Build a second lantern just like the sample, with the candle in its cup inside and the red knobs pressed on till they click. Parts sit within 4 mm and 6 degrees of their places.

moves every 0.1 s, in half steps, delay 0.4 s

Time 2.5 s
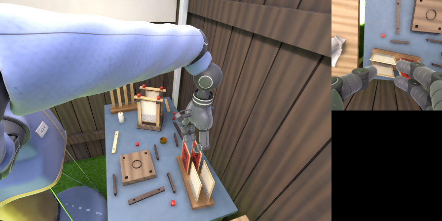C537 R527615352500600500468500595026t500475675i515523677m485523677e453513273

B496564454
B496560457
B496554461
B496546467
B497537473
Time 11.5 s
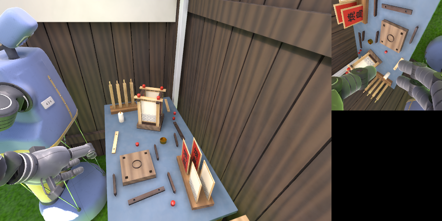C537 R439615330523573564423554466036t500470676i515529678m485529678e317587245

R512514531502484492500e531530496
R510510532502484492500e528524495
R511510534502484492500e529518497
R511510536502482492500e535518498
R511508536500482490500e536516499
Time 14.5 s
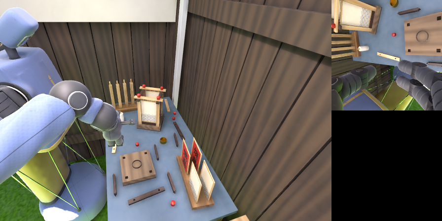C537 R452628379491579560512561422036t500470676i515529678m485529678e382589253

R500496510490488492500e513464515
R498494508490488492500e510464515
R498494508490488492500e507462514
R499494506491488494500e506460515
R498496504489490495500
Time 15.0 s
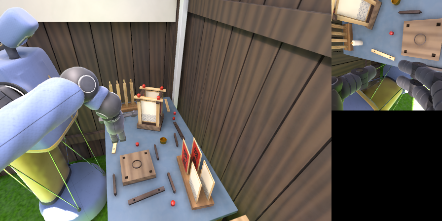C537 R452628382489585552525553419036t500470676i515529678m485529678e387578258

R499494503489490495500e504464512
R500494500490490492500e499458516
R499492498490492492500e496460515
R499492498489492495500e497462514
R499492498489492495500e499464516
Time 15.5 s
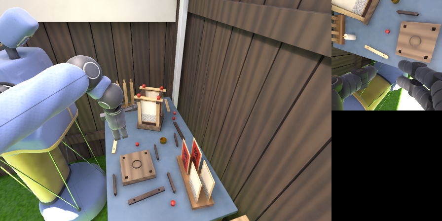C537 R453627383489590543537544418036t500470676i515529678m485529678e391567262

R499494496489492495500e497466514
R498492494489492495500e495466513
R498490494489492495500e495466513
R498492494489492495500e493466515
R500490493492494496500e490466514
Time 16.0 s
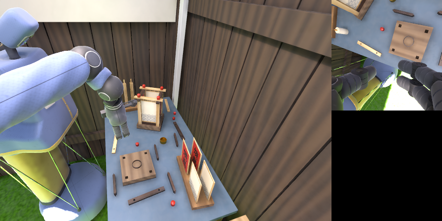C537 R453626381490594534546534418036t500470676i515529678m485529678e391555267

R499490491492494496500e489468512
R498490490491494497500e490468514
R499490491491496497500e490472514
R500488490492496496500e489474512
R498488490492496496500e486472512
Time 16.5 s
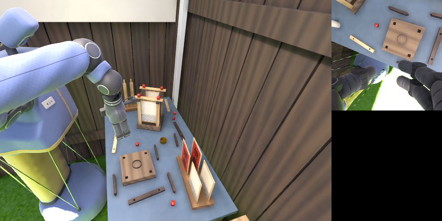C537 R454624378492596526553526419036t500470676i515529678m485529678e389545272

R498490490491496497500e489474512
R498490490491496497500e489476512
R498490490492496496500e488476511
R498488490493496497500e487476509
R496488488493496497500e490480510
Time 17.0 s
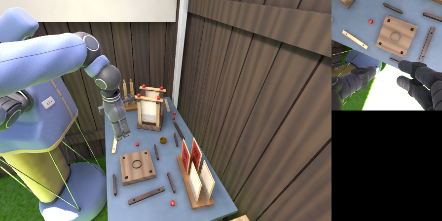C537 R454622375494598518557518420036t500470676i515529678m485529678e386536276

R498490490493498497500e487482509
R498490490493498497500e488482511
R498488490493498497500e490482510
R496488491493498497500e490484507
R496490491494498499500e490486507
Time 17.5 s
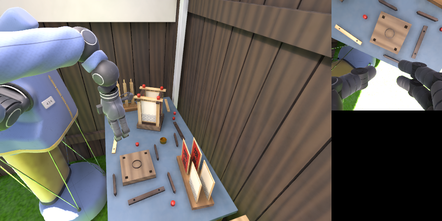C537 R454620371496599511560511421036t500470676i515529678m485529678e383529279

R497490492494498499500e490488507
R497490492e490488507
R497492492496498498500e491490504
R497492492496498498500e491490504
R497492495496500498500
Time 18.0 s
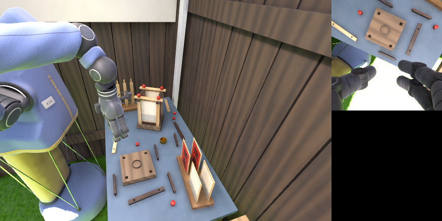C537 R454618367498600506562506422036t500470676i515529678m485529678e380523282

R497492495496500498500
R497492495
R498492497497498499500e493492505
R498494497e493490507
R497494499497500499500e495496503
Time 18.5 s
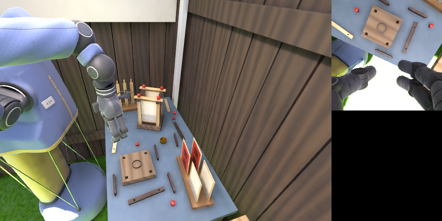C537 R454617365499600503563503422036t500470676i515529678m485529678e377519284

R497494499497500499500
hold
R497496499
hold
hold
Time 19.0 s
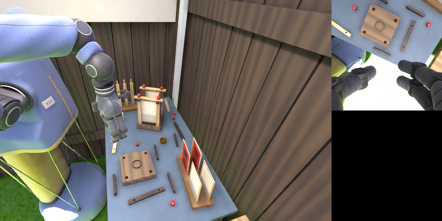C537 R454615363500600501564501423036t500470676i515529678m485529678e375517286

hold
hold
hold
R498498504
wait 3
Re508514490
Re515526483
R498500501e520532479
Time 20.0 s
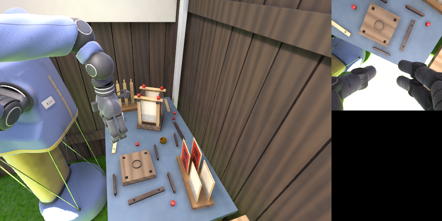C537 R454615363500600500564501423036t500470676i515529678m485529678e375517286

Re521532481
R496488505e514522488
R495468513
R495458535
R493464571
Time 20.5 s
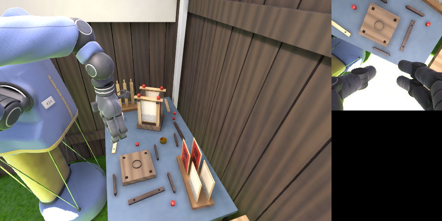C537 R454616363500600500564501423036t500470676i515529678m485529678e378520284

R492474598e534464552
R492486608e538464559
R490492609500500500500e542470556
R490496609e546478556
R490500609e547482557
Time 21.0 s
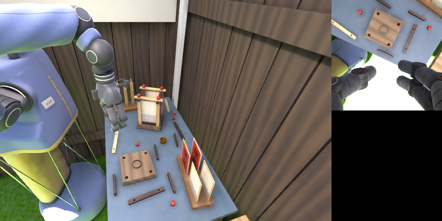C537 R453608373500600500564500423036t500470676i515529678m485529678e381518288

R490502609e547484560
R489504610e548486562
R489506610e549488563
R490508609e550492568
R492508611e549494571
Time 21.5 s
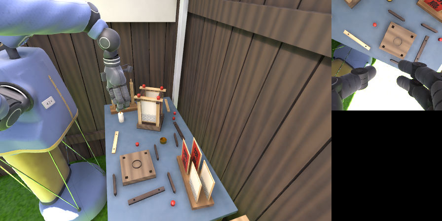C537 R451607402500600499564499423036t500470676i515529678m485529678e393508307

R492510611e549496573
R490510609e546498577
R490512609502500499500e545500578
R490512609e543502582
R490514609e552514581
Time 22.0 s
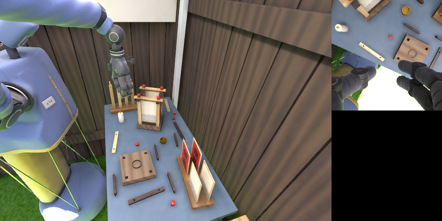C537 R449610432500600499564499423036t500470676i515529678m485529678e406503329

R490514609e553520583
R492516608e543516587
R491516606e532512592
R489518607e528512593
R489518607e523514593
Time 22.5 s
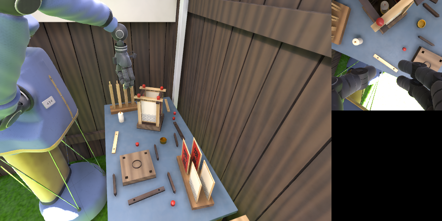C537 R446613461500600499564499423036t500470676i515529678m485529678e418502354

R491520606e520516596
R491522606
R491522606
R491524606
R493526605
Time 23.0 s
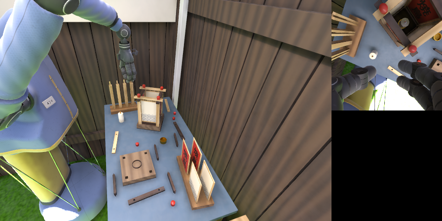C537 R444619490500600499564499423036t500470676i515529678m485529678e426505381

R491530603
R492534601
R492538598
R494534575
R496518537
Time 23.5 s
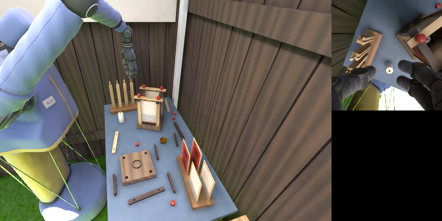C537 R442626518500600499564499423036t500470676i515529678m485529678e429510409

hold
hold
R498496497
hold
hold
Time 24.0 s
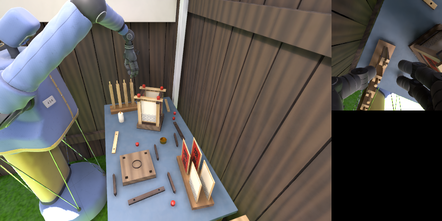C537 R441634537500600499563499423036t500470676i515529678m485529678e428518430

R499498498
hold
hold
R499498498
hold
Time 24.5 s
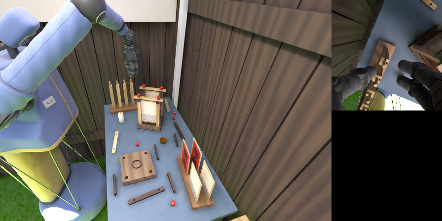C537 R441633537500600499564499423036t500470676i515529678m485529678e428518429

R498500501
R495514511
R495526521
R497522517
hold
R498498501
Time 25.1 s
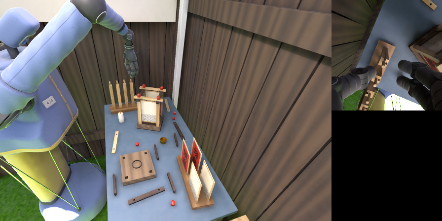C537 R441635537500600500564500423036t500470676i515529678m485529678e428519430

hold
R496498498
R497512495
R494530492
R495550493
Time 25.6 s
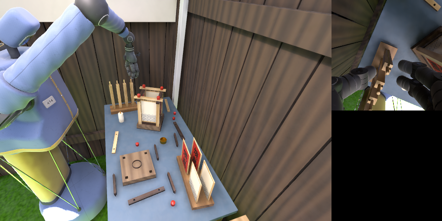C537 R441638540500600499564499423036t500470676i515529678m485529678e429520433

R498564497
R497568499
R499562498
R497544499
R497526499
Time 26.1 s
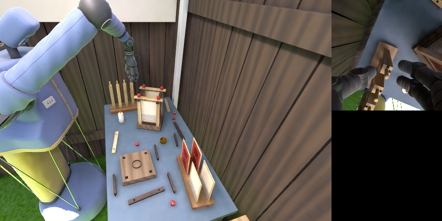C537 R441646539500600499564499423036t500470676i515529678m485529678e432524433

R497512499
hold
hold
hold
hold
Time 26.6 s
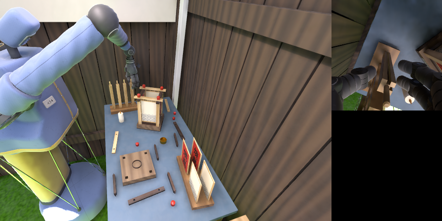C537 R441659538500600499564499423036t500470676i515529678m485529678e437532435

Rt500510500m500488500
hold
Rm500487500
hold
Rt500502500m500494500
Rt500503500m500492499
Rt500505500m500491498
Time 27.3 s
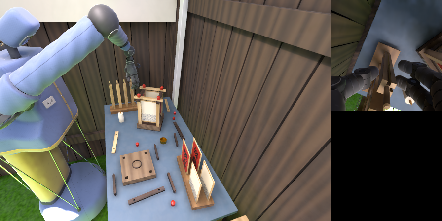C537 R441659539500600499564499423025t500477676i515529678m485521678e437532435

Rt500506499m500489496
Rt500507498m500489495
Rt500508497m500488494
hold
hold
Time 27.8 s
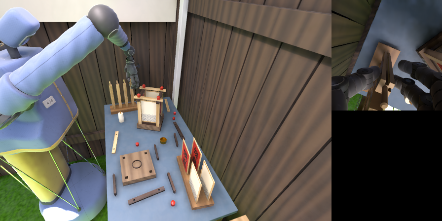C537 R441659539500600499564499423021t500478677i515529678m485516679e437532435

hold
hold
R498498497
hold
hold
hold
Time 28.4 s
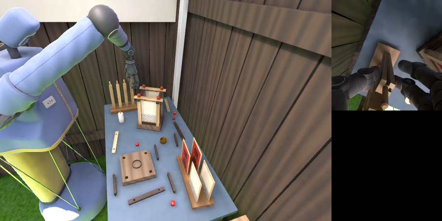C537 R441659539500600500564500423020t500480677i515529678m485516678e437532435

R497480499
R497462499
R499446498e479468490
R499438491e479464483
R499432464
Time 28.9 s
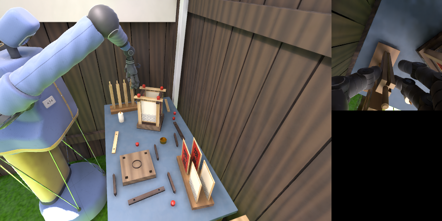C537 R441659538500600499564500423020t500480677i515529678m485516678e437532435

R501434431
R504446407
R503460396
R503472393498502501500
R503478393
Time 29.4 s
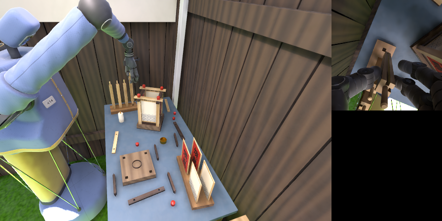C537 R441644533501600500564499423020t500480677i515529678m485516678e433523429

R502484391
R504488390
R504492390498502501500e497488397
R504494390e492490398
R503496393e491496399
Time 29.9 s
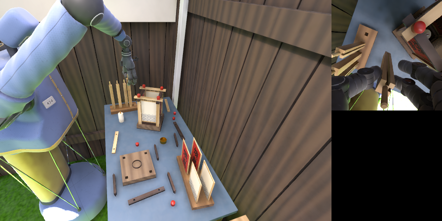C537 R442635505501600500563500422020t500480677i515529678m485516678e434515402

R503498393e488502399
R503498393e484504399
R503500393497502499500e482506400
R505504392e479508400
R503506393e476510402
